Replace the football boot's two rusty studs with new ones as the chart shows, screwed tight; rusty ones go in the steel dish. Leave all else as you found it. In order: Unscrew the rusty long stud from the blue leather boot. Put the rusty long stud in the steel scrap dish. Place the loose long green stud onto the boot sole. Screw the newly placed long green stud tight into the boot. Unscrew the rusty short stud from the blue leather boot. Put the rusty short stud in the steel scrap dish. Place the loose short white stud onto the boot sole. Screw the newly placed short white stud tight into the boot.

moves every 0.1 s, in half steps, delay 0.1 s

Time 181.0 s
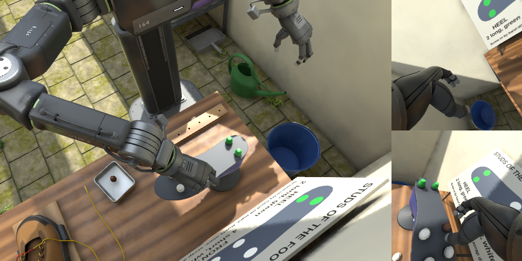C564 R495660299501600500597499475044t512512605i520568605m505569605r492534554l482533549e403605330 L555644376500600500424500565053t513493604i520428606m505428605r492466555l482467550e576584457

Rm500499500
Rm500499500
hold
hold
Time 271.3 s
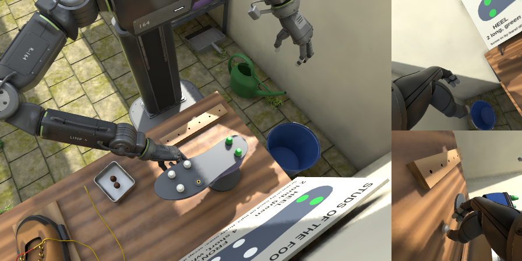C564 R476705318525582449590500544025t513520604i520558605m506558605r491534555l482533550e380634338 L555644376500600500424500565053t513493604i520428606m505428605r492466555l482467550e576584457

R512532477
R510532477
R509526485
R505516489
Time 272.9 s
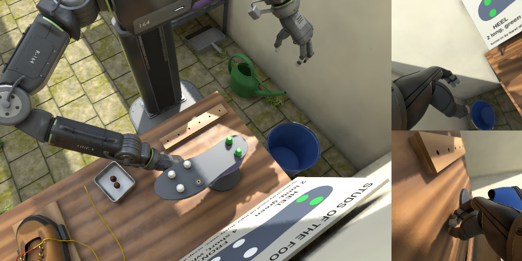C564 R479711313526582449590499544015t513526605i520555605m506552605r491534555l482533550e385636336 L556644377500600500424500565053t513493604i520428606m505428605r492466555l482467550e576584457

Rt501517493i499491497m499492496
Rt501514495l501500498
R496498504i499489497r500500498l501500498
R495492509t501513496m500495498r500500498
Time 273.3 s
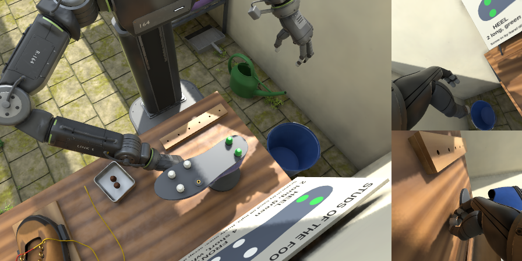C564 R479711313526582449590499544010t513530603i520555605m505549604r491534553l482533548e385636336 L556644377500600500424500565053t513493604i520428606m505428605r492466555l482467550e576584457

R490478517r500500498l500500498
R486458527t501509498i498492498m501499500r500500498l500500498
R487456529t501509497r500500498
R492470521t501510497r500501498l500500498
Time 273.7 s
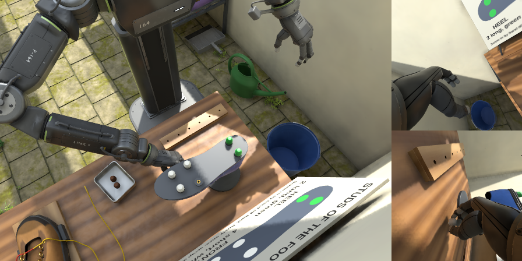C564 R477707316525582449590500544010t513529604i520554605m505548604r492534550l482533545e382635337 L555644376500600500424500565053t513493604i520428606m505428605r492466555l482467550e576584457

Rt501512496i498491497m500498499r500501498l500501498
Rt500508497i499492497m500499500
hold
Rr500501499l500501499
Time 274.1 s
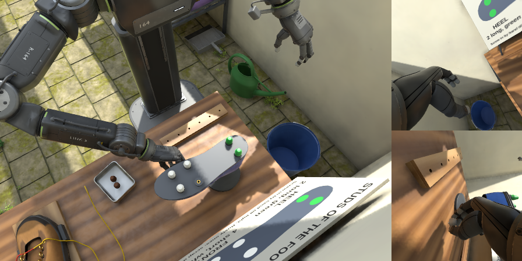C564 R476705317525582449590500544010t513529604i520555605m505548604r492535548l482534543e380634338 L555644376500600500424500565053t513493604i520428606m505428605r492466555l482467550e576584457

R498494504t501509497
R493474511502502498500
R488448519504506496500
R483418530505510491500
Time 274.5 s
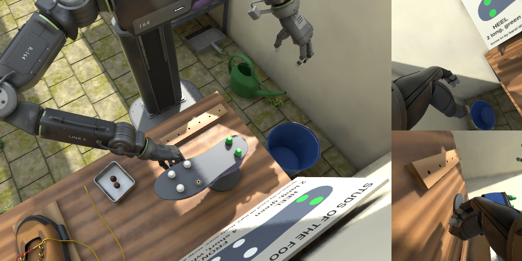C564 R476702318525582449590499543010t513529604i520554605m505548604r492535547l482535543e379633339 L555644376500600500424500565053t513493604i520428606m505428605r492466555l482467550e576584457

R481396534505512489500t501511497i498491498m500498500r500501499
R483380534505514488500t502513496i498490497m500497499
R489370529505514488500t502515495i498489497m500496498
R499366516507516487500
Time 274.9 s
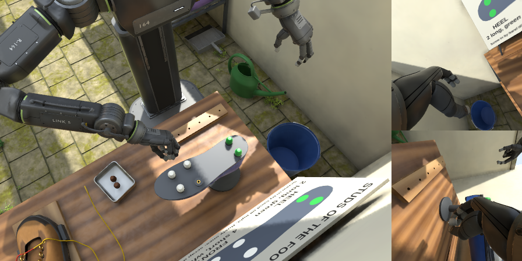C564 R473687323526582449592493537010t513529604i520554605m505548605r492536547l482535543e371628343 L555644376500600500424500565053t513493604i520428606m505428605r492466555l482467550e576584457

R512366499507516487500t501513496m500497499
R530378473507516487500t501512496
R548396449505514486500t501511496i498491497m500499499e533474471
R565426424505514486500t501510497i498492498m500499500e556478455
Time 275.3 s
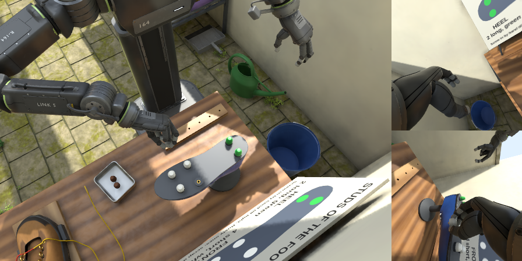C564 R476663322528582450595484527009t513529604i520554605m505548604r492536547l482535542e368623345 L555644376500600500424500565053t513493604i520428606m505428605r492466555l482467550e576584456

R574456409503516486500t501507498i498494498m500501500
R574484409503516486500i499492498
R567504416501514488500i499493498
R552520433499512490500i499491497
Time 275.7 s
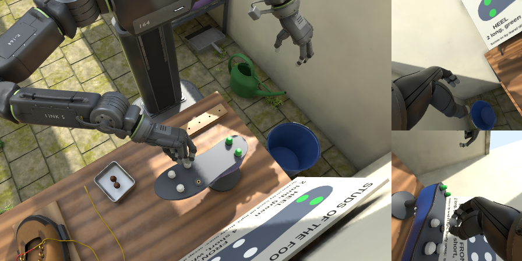C564 R486655309530581450595477519010t513529604i520555605m505549604r492536547l482535542e378621338 L556644376500600500424500565053t513493604i520428606m505428605r492466555l482467550e576584456

R538526452499508492500t501508497m500499500
R522520474497506494500
Rt501511497i498490497m500498500
Rt502512496
